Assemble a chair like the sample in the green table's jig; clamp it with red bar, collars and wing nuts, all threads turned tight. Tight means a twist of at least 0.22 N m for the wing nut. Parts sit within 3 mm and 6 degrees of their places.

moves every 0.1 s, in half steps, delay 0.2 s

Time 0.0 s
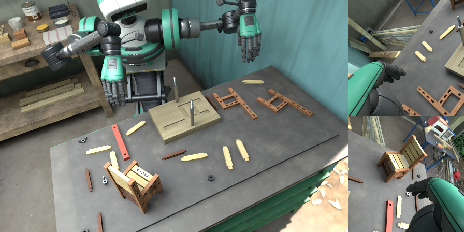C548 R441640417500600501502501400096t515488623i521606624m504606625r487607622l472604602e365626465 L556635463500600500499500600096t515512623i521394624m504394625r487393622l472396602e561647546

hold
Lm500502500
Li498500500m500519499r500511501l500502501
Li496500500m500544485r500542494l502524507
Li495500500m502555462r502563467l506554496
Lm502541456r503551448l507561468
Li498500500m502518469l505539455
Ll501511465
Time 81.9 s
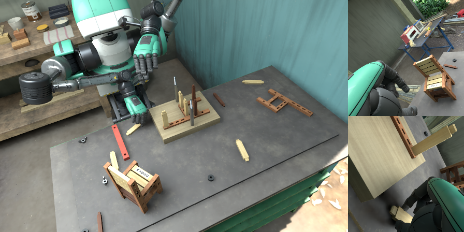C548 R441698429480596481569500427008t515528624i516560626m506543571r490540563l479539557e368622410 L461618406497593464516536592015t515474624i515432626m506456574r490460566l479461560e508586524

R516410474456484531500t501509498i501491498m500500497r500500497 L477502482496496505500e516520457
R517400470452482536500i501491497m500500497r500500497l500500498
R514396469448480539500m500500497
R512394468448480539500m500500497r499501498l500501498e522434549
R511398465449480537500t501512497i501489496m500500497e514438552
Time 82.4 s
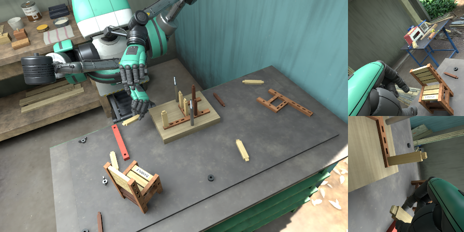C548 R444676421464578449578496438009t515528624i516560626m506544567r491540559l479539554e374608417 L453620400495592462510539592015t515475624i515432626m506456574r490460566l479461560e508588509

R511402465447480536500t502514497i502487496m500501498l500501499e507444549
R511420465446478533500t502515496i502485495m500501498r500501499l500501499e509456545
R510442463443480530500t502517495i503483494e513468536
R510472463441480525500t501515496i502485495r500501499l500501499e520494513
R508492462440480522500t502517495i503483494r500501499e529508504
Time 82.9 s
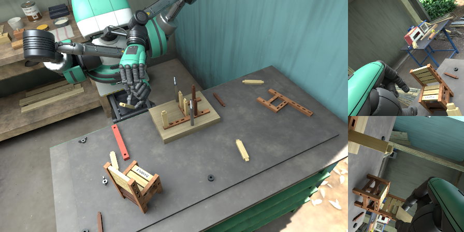C548 R446652412457539418588498453009t515529624i516560626m506545564r490541557l479540552e378593429 L452620400495592461510539592015t515475624i515432626m506456574r490460566l479461560e509588509

R509506460439478519500t502518494i503481493e531522489
R507508459438478517500t502519494r500502499e529534478
R507510459441480516500t502517495i503482494e520544465
R505508459441480516500t502519494i504480493e511546464
R506506461445482516500e505542467
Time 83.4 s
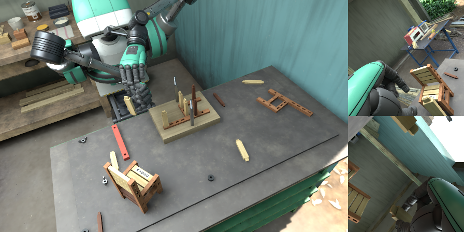C548 R449647400473478406596496473008t515529624i515560626m506545563r490543556l478541551e384596429 L453620400495592461510539592015t515475624i515432626m506456574r490460566l479461560e509588509

R504504467453484512500i503480492e499534473
R503504477466488509500t502516495i501483493e499522482
R502502486478492506500t502514496i500485494e497516488
R502500494489494504500t502509498i500491497
hold
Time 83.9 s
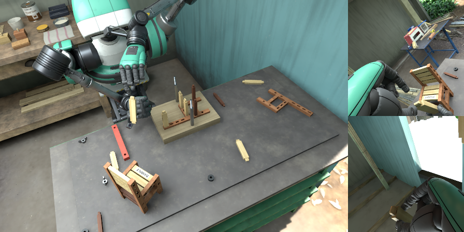C548 R451647393488443419599499486008t514529624i517560626m506545563r490543556l478541551e386605422 L452620400495592461510539592015t515475624i515432626m506456574r490460566l479461560e509588509

R500498500
hold
L500502500
Rt501509498i501492498r499500501 L498516499500502500500e510510491
Rt501508498m500500501l500500501 L494530499502502501500e519520482
Rr500499501 L493538495504502502500e524526475
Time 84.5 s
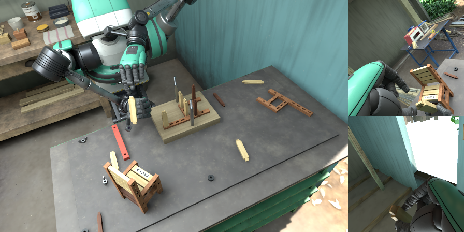C548 R451647392492439421599500489009t515528624i516560626m506545563r490543556l478541551e385606421 L452620400495592461510539592015t515475624i515432626m506456574r490460566l479461560e509588509

Ri501492498m500500502r500499501 L495538491501502503500t500497500i500504500e520526474
Rl501500501 L496534489t500495500i500506500e517522477
Rt500507499r500500501 L497528492t500495500i500506500e511516481
L498516495t500495500i501507500e505508489
Rm500500501 Lt500496500i501507500
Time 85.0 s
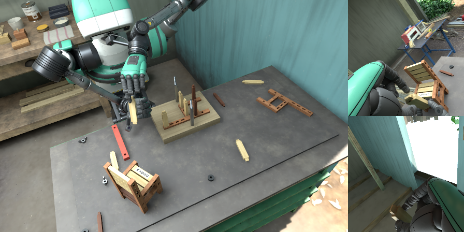C548 R451647392492439421599500489009t515529624i515561626m507545564r490542557l478541552e385606421 L451629398494592462511538592012t515472624i515435626m506456574r490460566l479461560e513594504

Rt500507498 L500500500t500496500i501507500
Ri501493498 Lt500496500i501507500
Rl500499501 Lt500499500i500503499
Lt501494498i501507497m500501499r500500499l500500499
Lt501489496i502511495m500500497r500500497l500500497
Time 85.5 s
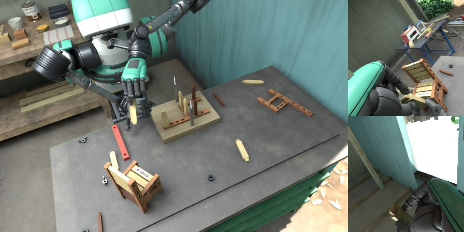C548 R451647392492439421599500489010t515528624i515561626m507545565r490542558l479541553e386606421 L451631397494592462511538592002t515467625i516444627m506456574r490460566l479461560e514595502

Rt501505499i501494498 Lt501486495i502513495l501500497
Rt500502500i500498500 Lm500500497r500500497
Rt500499500i500501500 Lm500500497r500500497l501499497
Rt500499500i500501500 Li502513495m500500497r500500497
Rt500498500i500502500 Lm500500497r500500497l500500498
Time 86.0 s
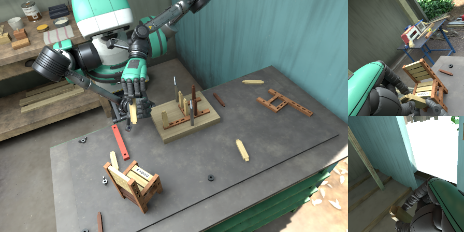C548 R451647392492439421599500489010t515528624i515561626m507545565r490542558l478540553e386606421 L451631397494592462511538592000t515466624i516445626m506456571r490460563l479461557e514595502

Rt501498500i500502500 Lm500500497r500500497l500500498
Rt500495500i499507500m500500501r500500501l500500501
Rt500493500i499510499m500500502r500500503l501499502 Lm500500497r500499497l500499498
Rt500495500i500508499m500501504r500501503l501498503
Rt500499500m500499506r500498505l501498503 Lt502488496m500500497l500499498
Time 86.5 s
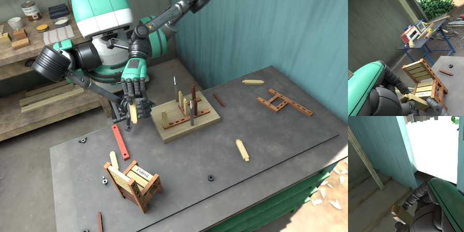C548 R451647392492439421599500489015t515524625i515565626m507545566r490542558l478540553e386606421 L451631397494592462511538592000t515466624i516445626m506456567r490460559l479460554e514595502

Lm500499498r499499499
Rm500499504r500498503l500500502
Rr500500502
R500502504r500500502e498508495 Lm500500499r500498499
R500506509i500499500l500501501e498516490
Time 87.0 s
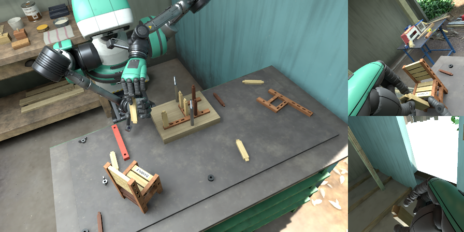C548 R451647392492439421599500489022t515521625i515573625m507544573r490540564l479538557e386606421 L451631397494592462511538592001t515466624i516445626m506455563r490458557l478459551e514595502

R501514518498502499500e499526482
R501516522l500500501e499536478
R502518525e503534482
R501516522e504528486
R502510516
